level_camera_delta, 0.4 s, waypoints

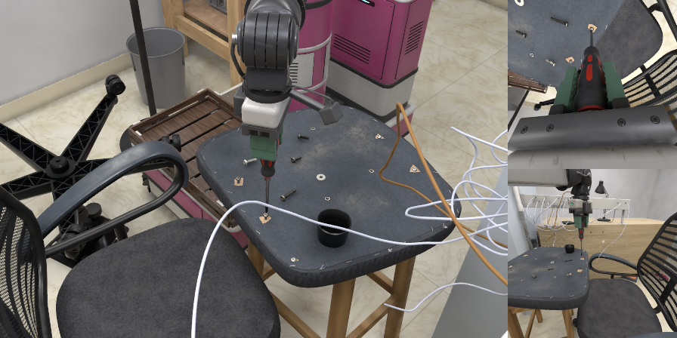R 14 557 645, 0 100 0, -27 0 -96, 30. Camera 1399, -1 69 73, 100 1 0

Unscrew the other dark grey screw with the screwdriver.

R500500500500610500470
